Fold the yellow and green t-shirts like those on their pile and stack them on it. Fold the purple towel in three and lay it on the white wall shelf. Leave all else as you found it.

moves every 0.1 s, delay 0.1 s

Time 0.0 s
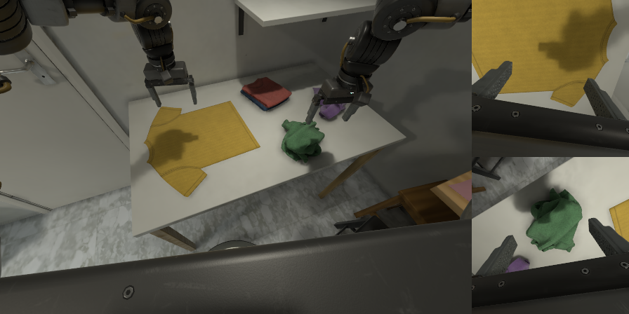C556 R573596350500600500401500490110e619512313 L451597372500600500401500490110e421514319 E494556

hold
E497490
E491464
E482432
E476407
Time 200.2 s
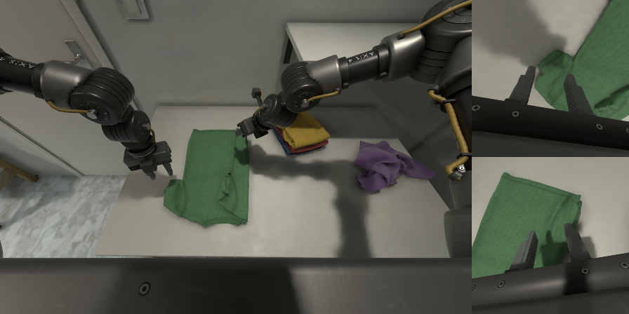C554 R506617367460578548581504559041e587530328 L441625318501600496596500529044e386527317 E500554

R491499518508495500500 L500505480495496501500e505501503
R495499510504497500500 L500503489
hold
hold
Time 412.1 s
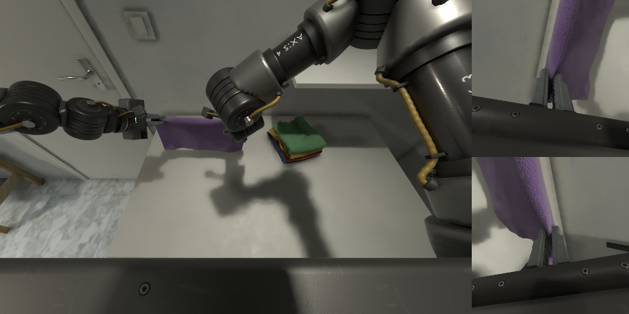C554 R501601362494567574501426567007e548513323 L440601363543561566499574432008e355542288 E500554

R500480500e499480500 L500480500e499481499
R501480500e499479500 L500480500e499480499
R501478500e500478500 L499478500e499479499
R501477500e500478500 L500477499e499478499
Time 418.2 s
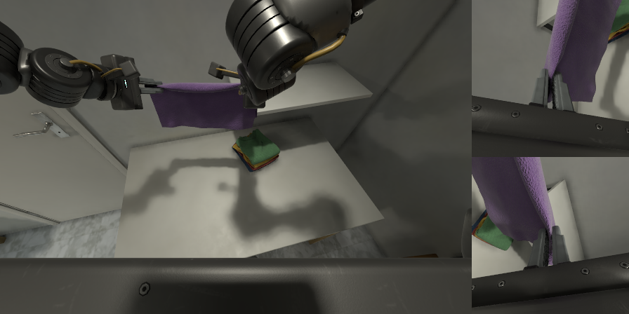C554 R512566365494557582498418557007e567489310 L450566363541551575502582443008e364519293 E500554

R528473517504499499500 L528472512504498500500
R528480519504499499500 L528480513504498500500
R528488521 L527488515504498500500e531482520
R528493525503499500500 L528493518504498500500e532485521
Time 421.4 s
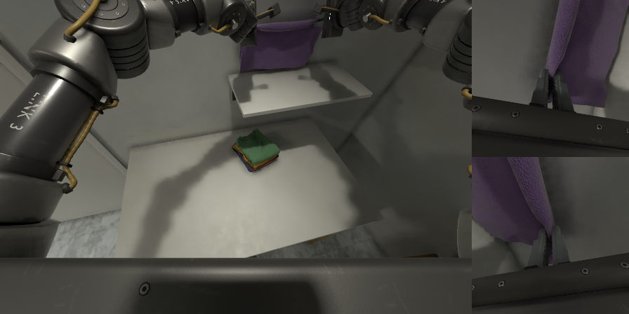C554 R578557448485538591491408537007e600526323 L518557434527534590508592463008e453526329 E500554

L499499500
hold
hold
hold
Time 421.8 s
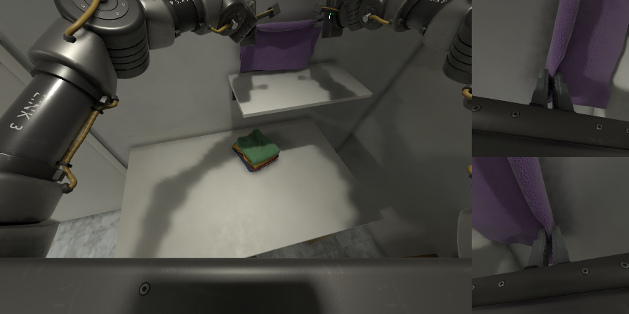C554 R578557448485538591491408537007e600526323 L518557434527534590508592463008e453526329 E500554

hold
hold
hold
hold
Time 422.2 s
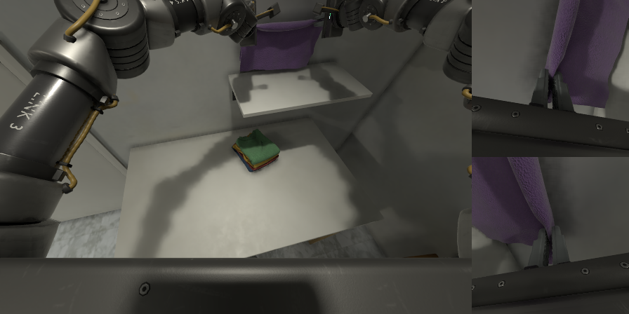C554 R578557448485538591491408537007e600526323 L518557434527534590508592463008e453526329 E500554

hold
hold
hold
hold
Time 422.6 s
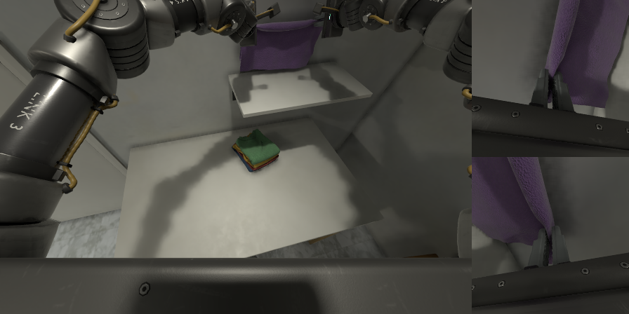C554 R578557448485538591491408537007e600526323 L518557434527534590508592463008e453526329 E500554

hold
hold
hold
R500501500
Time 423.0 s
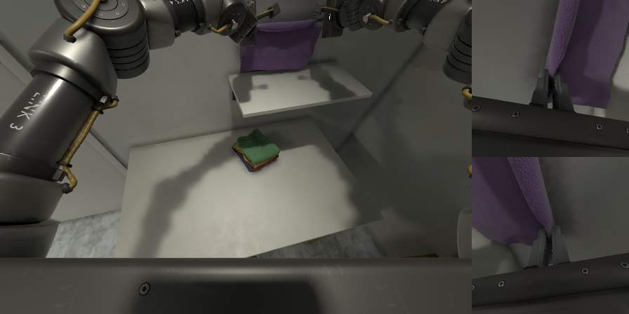C554 R578557448485538591491408537007e600526323 L518557434527534590508592463008e453526329 E500554

R500505500 L500504500
R500509500499500500500 L500510500499500499500
R501513500497500499500 L500514500498500499500
R500516499496500499500 L499515499497499499500
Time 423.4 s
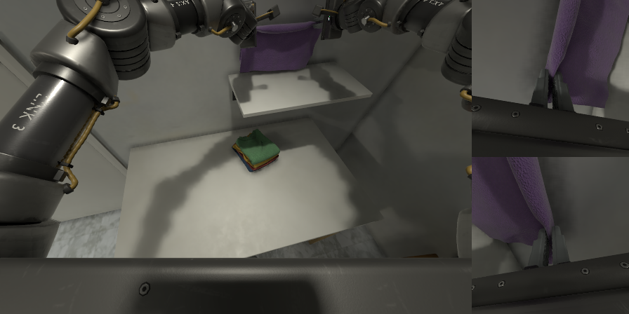C554 R578560449485539591491408538007e599528324 L518560434527535590509592461008e453528329 E500554

R500518496496501499500 L500517496497499499500
R502518493496501499500 L501518492496499499500
R503518490495500498500 L502519490495499499500
R503518489495500498500 L503518489494499499500
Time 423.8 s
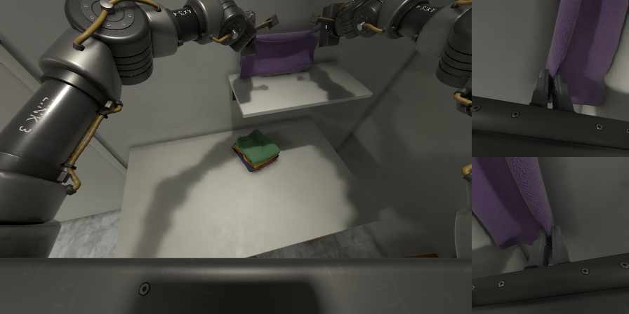C554 R579567447486545588490411544007e600529323 L519567432527540588510589456008e453531330 E500554

R503518488494500499500 L503518488494500499500
R503519488493500499500 L502519487494500499500
R503518487493499499500 L502519487493499498500
R504518485493499498500 L503518485492499498500
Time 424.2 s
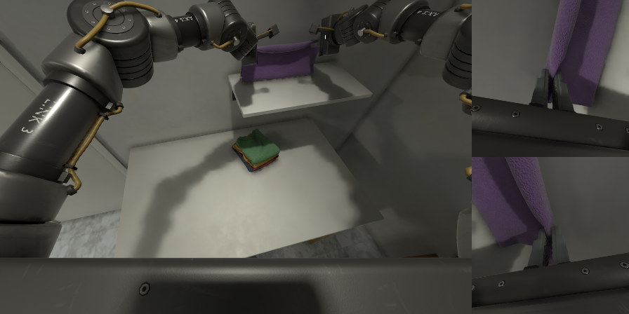C554 R580575442487553584488415551007e603529322 L520575428527547584512585449008e452532330 E500554

R505517483493500498500 L504517483492499498500
R505516481492500498500 L504516481492499499500
R505516481491500498500 L504516480491499499500
R505516481491500498500 L504516480491499499500
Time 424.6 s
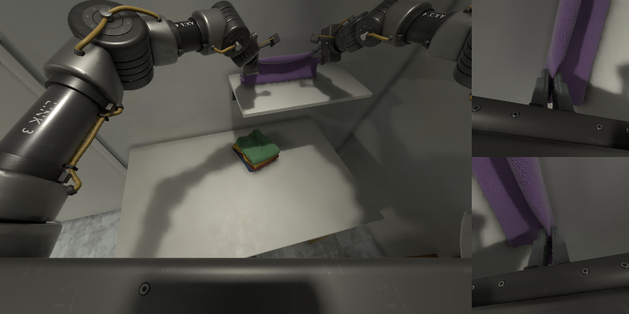C554 R582582435487561578486421560007e606527321 L521582421527555579514579441008e451533331 E500554

R504516480491499498500 L504516480491499498500
R505515480491499498500 L505515480491499498500
R505515480491500499500 L505514480490499499500
R505515479491500499500 L505515479490500499500
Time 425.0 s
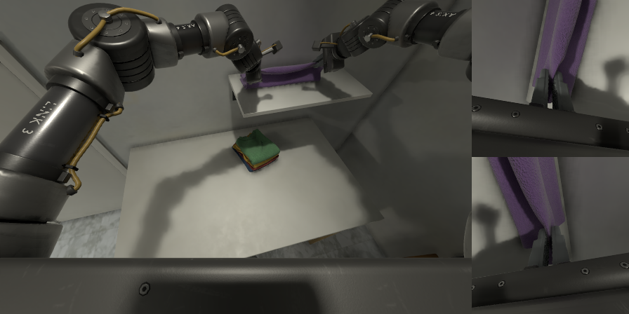C554 R584589426488572569483430570007e608526319 L524589411528565571517570430008e452534331 E500554

R505514480491499498500 L505514480491500498500
R505513481491499498500 L504514480491499498500
R504512481491500498500 L504513480490499499500
R505512480491500498500 L504513480490499499500
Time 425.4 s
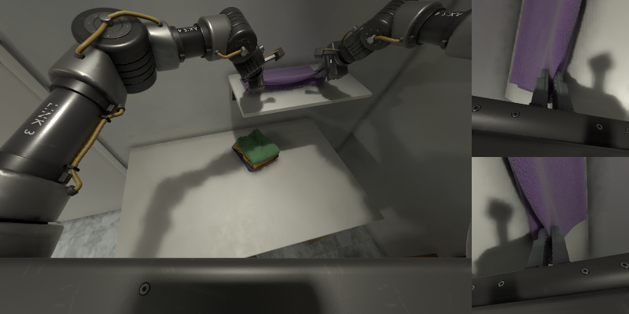C554 R585594419489579560481439577007e609525318 L525594404528571564519561423008e452536331 E500554

R505512481491500498500 L504512482491499499500
R504512484491500499500 L504511485492499499500
R502511490492500499500 L502511489492500499500
R501511495493500499500 L500511494492500498500
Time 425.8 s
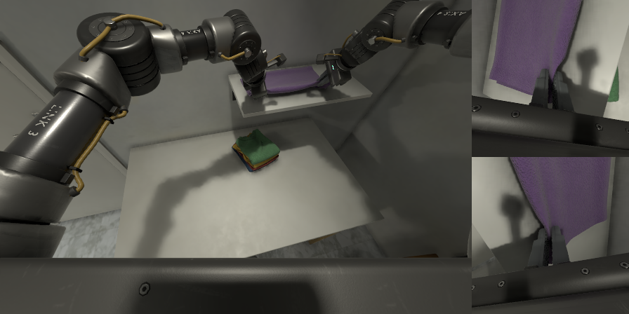C554 R587599412490586550480449584007e609524318 L527599398529578555520552417008e453537331 E500554

R500510498494499499500 L499510498493500498500
R500509499495499499500 L499508499495500499500
R500506499497500499500 L500505499
L500505500
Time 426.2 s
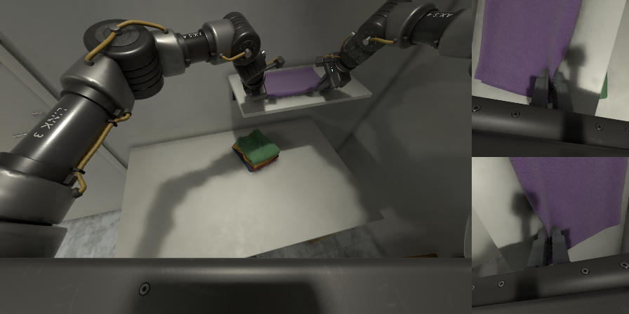C554 R587602411491589544479455587007e606525321 L527602397531581550521545413008e454539332 E500554

hold
hold
hold
R501502499498500500505 L500502499498500500510
R501500498498500500513 L500499498498500500513
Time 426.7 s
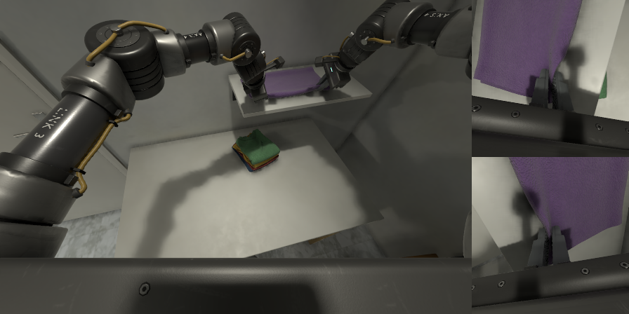C554 R587602411491589544480455587007e606525321 L527602397531581550521545413008e454539332 E500554

R501498497 L501498497
R501496496500500499517 L502497495499500500509
R501495495 L503496493
R501496494500500500509 L503497493500500500510
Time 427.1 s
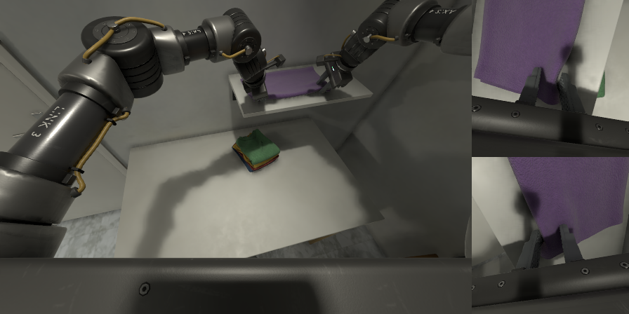C554 R588601409492590543479456587029e607524319 L528601395531582548521544413029e453537331 E500554

R501497495 L502497495
R501497496500500500509 L501498495500500500508
R501497495 L500498495
R501496494500500500508 L500496494500500500508
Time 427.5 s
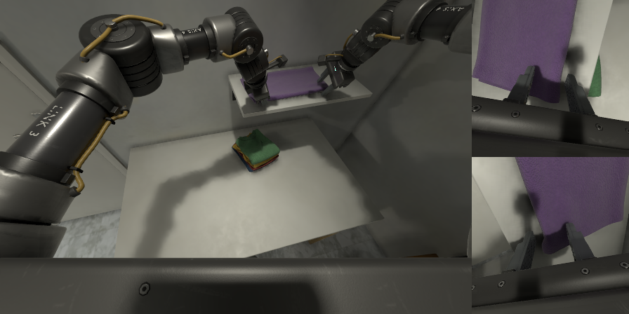C554 R588600407492590543479456587047e609522317 L528600393530582549521544413047e453537331 E500554

R501492493 L500491493
R501487492501499501507 L500486492501500501507
R502480492502499502500 L499480491502500502500
R503476491503499502508 L498476490503500502508
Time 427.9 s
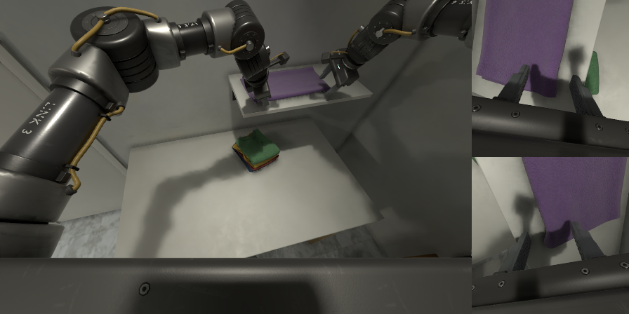C554 R589595404490589545479454587062e612519314 L528595390530582550521545413062e452533330 E500554

R503475488504500502500 L495475487504499502500
R504477485504500502509 L490476485504499502509
R507477479504499503500 L480477480503499503500
R510477473505499503508 L470478475503499504508e475474495
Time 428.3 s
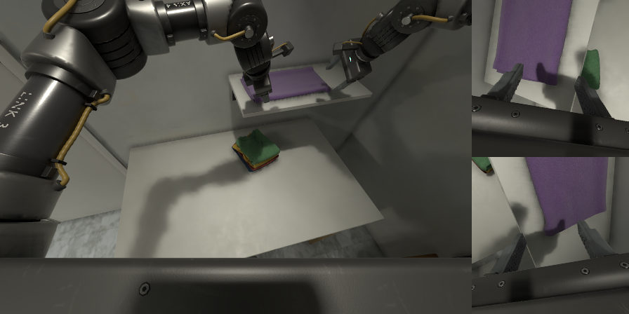C554 R591585398487586550480449584079e621514306 L524585383527580554520551416079e447525329 E500554

R512480467505499503500 L461480472504498504500e469466491
R512483465505499503506e537504464 L457483470503498504506e468462487
R512489467505499503500 L455489470502498504500e469462484
R512495470504499502505 L455496471501498504506e471470485
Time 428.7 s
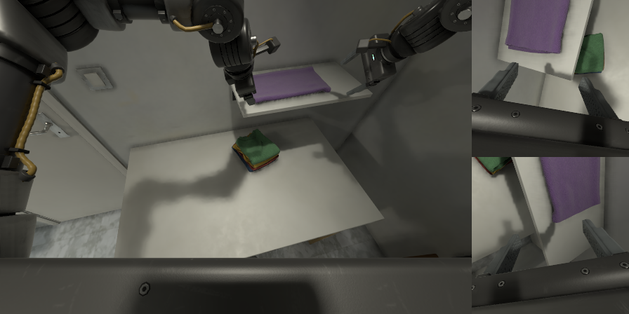C554 R596578385483581556481442579093e635515292 L507578372521578559519556419093e434511325 E500554

R511500472504499502500 L454501472500497504500e471473484
R511501472504499502505 L451502472500497504505e471475483
R511502471503499502500 L450502472500498504500e468481484
R510501471503499502504 L450502471499498504504e468483483
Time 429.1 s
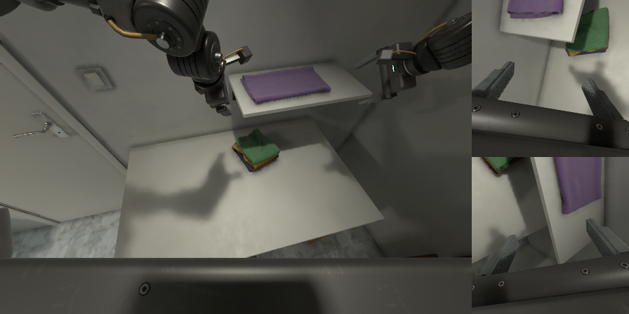C554 R600578373480577560482437575103e646520278 L488578360515578561519558421104e421501318 E500554

R509502473502499502500 L452503473499498504500e470485483
R508502477502499501503 L457502476499498503500e473488484
R507502482502499501500e512518481 L464503481499498503500e479488484
R505502486 L472503486e487486483
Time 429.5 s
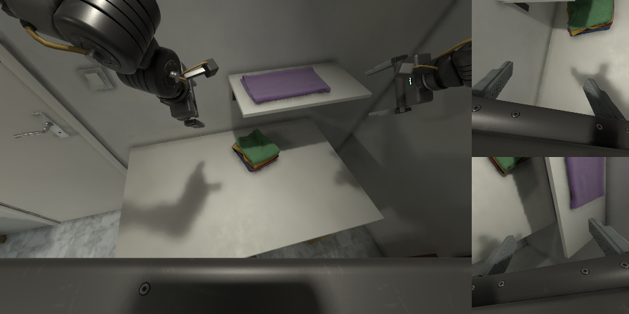C554 R604579363478575563482434573110e653527268 L470579351510578561519559421108e410496312 E500554

L485502492
R501500498 L495500497500499501500
R500500500500500500500
hold
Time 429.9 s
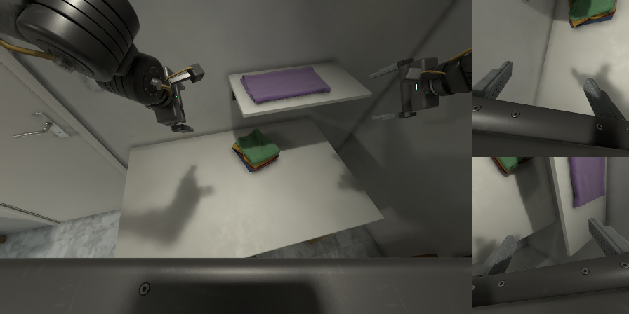C554 R604579361478574563482433572110e654529266 L466579349509579561519559422108e409493309 E500554

hold
L500500499
hold
hold
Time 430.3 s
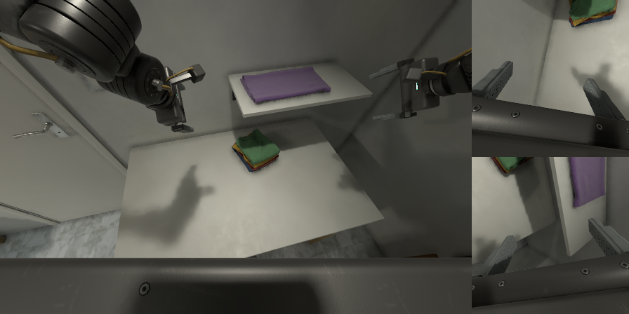C554 R604579361478574563482433572110e654529266 L466579349508579561519559421108e409493309 E500554

hold
hold
hold
hold
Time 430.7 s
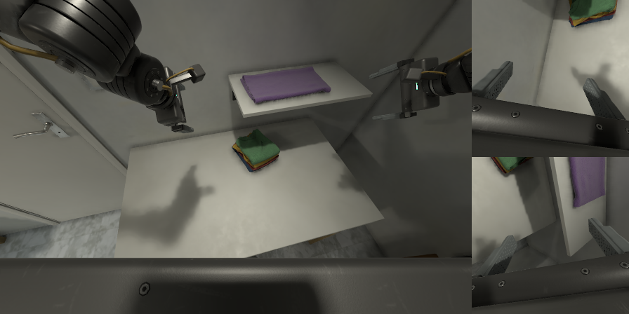C554 R604579361478574563482433572110e653529266 L466579349508579561519559421108e409493309 E500554

hold
hold
hold
